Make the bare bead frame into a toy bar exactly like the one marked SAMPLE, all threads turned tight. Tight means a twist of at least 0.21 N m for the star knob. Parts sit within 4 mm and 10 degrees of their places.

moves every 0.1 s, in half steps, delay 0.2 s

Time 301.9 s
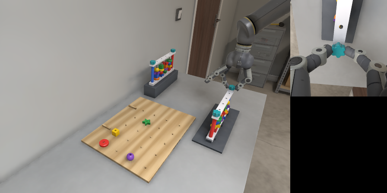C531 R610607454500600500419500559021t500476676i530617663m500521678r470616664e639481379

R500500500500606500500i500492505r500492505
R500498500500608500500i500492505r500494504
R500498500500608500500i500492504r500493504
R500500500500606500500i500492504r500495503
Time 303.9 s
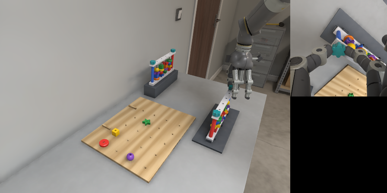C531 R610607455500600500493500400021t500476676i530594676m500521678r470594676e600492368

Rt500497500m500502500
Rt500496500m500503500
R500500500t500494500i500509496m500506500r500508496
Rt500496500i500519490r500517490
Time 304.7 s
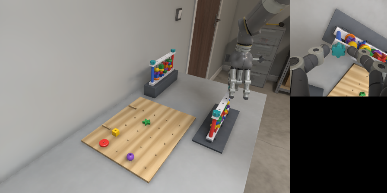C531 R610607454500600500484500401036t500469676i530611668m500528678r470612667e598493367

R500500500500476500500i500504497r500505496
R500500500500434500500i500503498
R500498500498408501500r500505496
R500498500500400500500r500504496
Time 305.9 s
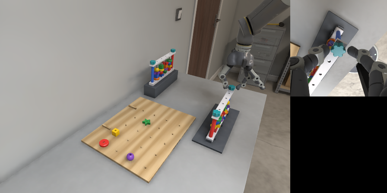C531 R610607454500600500600500498036t500469676i530624658m500529678r470625657e616484372

R499500498500400500500e539492511
R500500500500400500500
R503498500500400500500
R502500499500400500500
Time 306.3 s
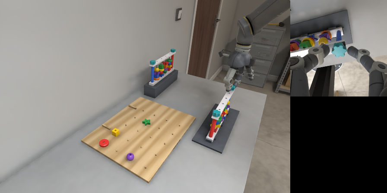C531 R610607454500600500571500570036t500469676i530624658m500529678r470625657e624482374

R499500498498400501500
R500500500498400501500
R501500502500400500500
R500500500500400500500
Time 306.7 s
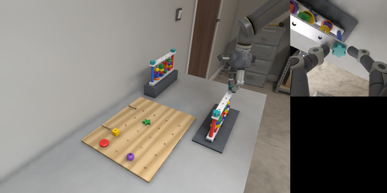C531 R610607454500600500501500600036t500469676i530624658m500529678r470625657e630481376

R499498498500400500500
R500498500500398500500
R500500500500398500500
R500500500500400500500
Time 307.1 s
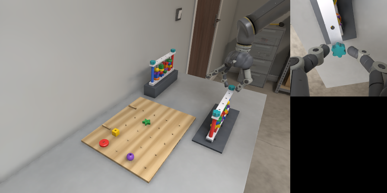C531 R610607454500600500430500572036t500469676i530624658m500529678r470625657e636481378

R500500500500400500500
R502500499500400500500
R502500499500400500500
R500500500500400500500
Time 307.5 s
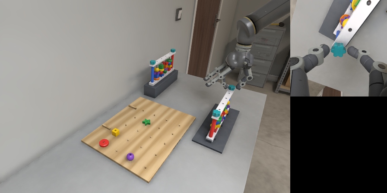C531 R610607454500600500400500501036t500469676i530624658m500529678r470625657e642481380

R500502500499400498500
R500502500499398498500e531510514
R500500500500398500500
R501498502500400500500
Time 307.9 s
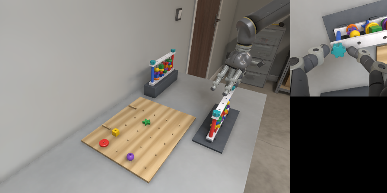C531 R610607454500600500429500430036t500469676i530624658m500529678r470625657e648482382

R500500500500424500500t500505500m500495500
R498500501500466500500
R500500500t500505500m500494500
Rt500505500m500494500
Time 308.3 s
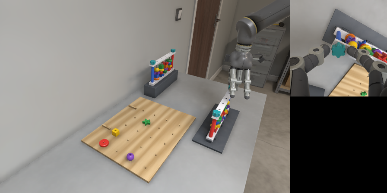C531 R610607454500600500485500401032t500471676i530624658m500526678r470625657e654484384

R500500500500526500500t500505500m500494500
R500500500500568500500t500501499m500498499
R500500500500596500500t500508497i500499501m500487495r500496503
R500500500500604500500t500515494i500495504m500475489r500493506
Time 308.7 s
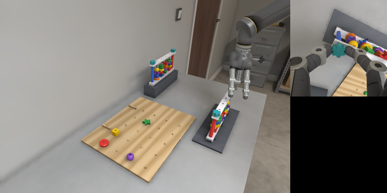C531 R610607455500600500471500404024t500475676i530624658m500522679r470625657e653484384

R500500500500606500500t500521492i500491507m500468485r500492506
R500498500500606500500i500492506r500492506
R500498500500606500500i500492506r500492506
R500498500500604500500i500492505r500492505
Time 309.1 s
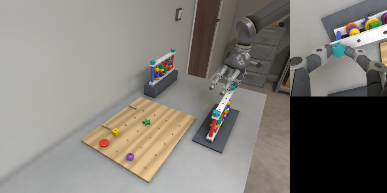C531 R610607454500600500416500446021t500477675i530619662m500521678r470619662e647483382

R500498500502604499500i500492505r500492505
R500498500502606499500i500492505r500492505
R502498499500606500500i500492505r500492505
R502498499500604500500i500492505r500492505
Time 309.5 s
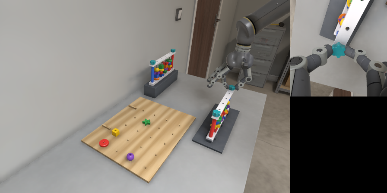C531 R610607455500600500406500535020t500477675i530608669m500521678r470607669e641482380

R500498500500604500500i500493504r500491504
R500498500500606500500e478498492
R500498500500606500500
R500498500500604500500
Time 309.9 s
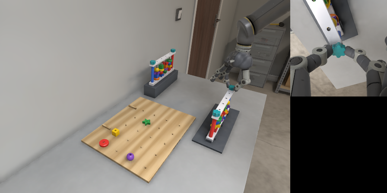C531 R610607455500600500461500592020t500477675i530599675m500521678r470597675e635481378

R499498498500604500500
R499498498500606500500
R500498500500606500500
R500498500500604500500
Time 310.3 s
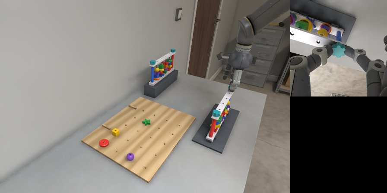C531 R610607455500600500531500595020t500477675i530598676m500521678r470595676e629481376

R500498500500604500500
R500498500500606500500
R499498498500600500500
R499498498500588500500t500517494i500499500m500472488r500499501e475506491
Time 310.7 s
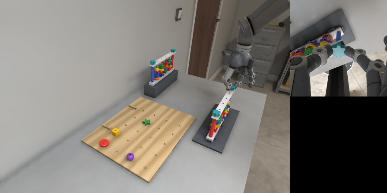C531 R610607455500600500594500533020t500477675i530598676m500521678r470595676e621483373

R500498500500574500500t500514495m500476490
R500498500500558500500t500516494i500499500m500473489
R499498498500544500500t500519492i500498501m500470486
R500498497500530500500t500520492m500469485
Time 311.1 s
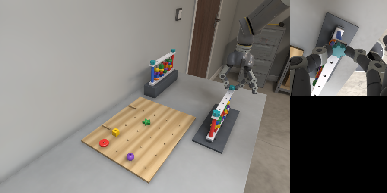C531 R610607455500600500596500472021t500476675i530596676m500521678r470594676e615484372

R499498498500518500500
hold
R500500500
hold
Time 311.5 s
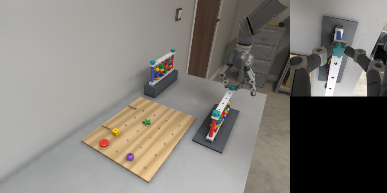C531 R610607455500600500589500454021t500477675i530595677m500521678r470594677e613485371

hold
Rt500519492m500470486
Rt500509497m500485495
Rt500499500m500500501
Rt500498500m500501500
Rt500497500m500502500
Rt500497500m500503499
Rt500495500i500510495m500506499r500510495
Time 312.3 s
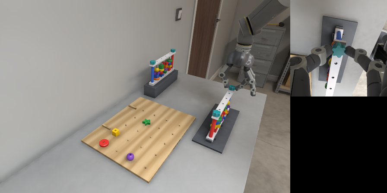C531 R610607455500600500589500454026t500474676i530594677m500523679r470594677e613485371

Ri500517491m500506499r500517491
Ri500518489m500503500r500517490
R502490499i500515490r500516489
R500476500i500513490r500514490
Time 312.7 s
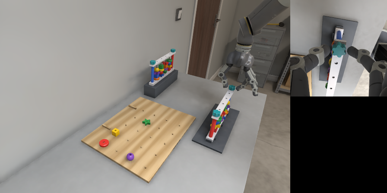C531 R610607455500600500589500453036t500470676i530607670m500529678r470606671e613485371

R500462500t500491500i500510492m500508500r500510492
R500454497502500499500t500483500m500516500r500506495
R503444490505500496500i500503497r500503497
R504432479508500494500
